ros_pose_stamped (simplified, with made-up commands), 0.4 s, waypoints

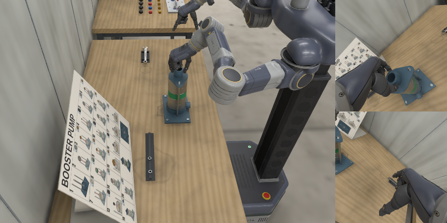R 397 -320 253, 0 0 -100, 100 9 0, 72, tips 15 -12 123, 15 105 124, 6 43 74, -10 40 66, -21 39 60. L 460 1 233, 0 0 -100, -99 10 0, 21, tips 16 -22 124, 17 -71 126, 7 -45 63, -10 -43 56, -22 -42 51. Base. Camera 588 984 959, -6 -71 -70, -100 7 2
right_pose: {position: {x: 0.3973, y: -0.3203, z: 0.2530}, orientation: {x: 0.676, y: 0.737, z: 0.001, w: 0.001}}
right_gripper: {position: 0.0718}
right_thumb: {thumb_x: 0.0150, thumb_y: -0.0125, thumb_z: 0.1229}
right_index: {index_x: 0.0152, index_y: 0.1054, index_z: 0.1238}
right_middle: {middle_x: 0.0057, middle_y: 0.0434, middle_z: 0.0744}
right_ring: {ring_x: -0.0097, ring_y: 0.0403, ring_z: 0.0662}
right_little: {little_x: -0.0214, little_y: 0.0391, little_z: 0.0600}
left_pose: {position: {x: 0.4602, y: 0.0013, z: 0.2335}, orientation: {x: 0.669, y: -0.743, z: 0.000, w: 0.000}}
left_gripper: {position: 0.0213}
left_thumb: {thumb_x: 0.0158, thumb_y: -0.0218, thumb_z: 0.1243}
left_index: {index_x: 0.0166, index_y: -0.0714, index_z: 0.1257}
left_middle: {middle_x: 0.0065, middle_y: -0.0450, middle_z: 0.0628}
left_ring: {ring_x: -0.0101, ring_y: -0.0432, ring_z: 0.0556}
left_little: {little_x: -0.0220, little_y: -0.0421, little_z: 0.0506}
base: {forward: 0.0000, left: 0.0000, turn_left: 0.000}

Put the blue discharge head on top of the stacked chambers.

right_pose: {position: {x: 0.3973, y: -0.3203, z: 0.2528}, orientation: {x: 0.676, y: 0.737, z: 0.001, w: 0.001}}
right_thumb: {thumb_x: 0.0149, thumb_y: -0.0125, thumb_z: 0.1229}
right_index: {index_x: 0.0153, index_y: 0.1056, index_z: 0.1238}
right_middle: {middle_x: 0.0057, middle_y: 0.0433, middle_z: 0.0744}
right_ring: {ring_x: -0.0098, ring_y: 0.0406, ring_z: 0.0663}
right_little: {little_x: -0.0211, little_y: 0.0383, little_z: 0.0596}
left_pose: {position: {x: 0.4604, y: 0.0014, z: 0.2335}, orientation: {x: 0.669, y: -0.743, z: -0.001, w: 0.000}}
left_gripper: {position: 0.0237}
left_thumb: {thumb_x: 0.0155, thumb_y: -0.0194, thumb_z: 0.1242}
left_index: {index_x: 0.0164, index_y: -0.0739, index_z: 0.1256}
left_middle: {middle_x: 0.0066, middle_y: -0.0450, middle_z: 0.0627}
left_ring: {ring_x: -0.0102, ring_y: -0.0435, ring_z: 0.0554}
left_little: {little_x: -0.0216, little_y: -0.0421, little_z: 0.0506}
base: {forward: 0.0000, left: -0.0001, turn_left: 0.000}
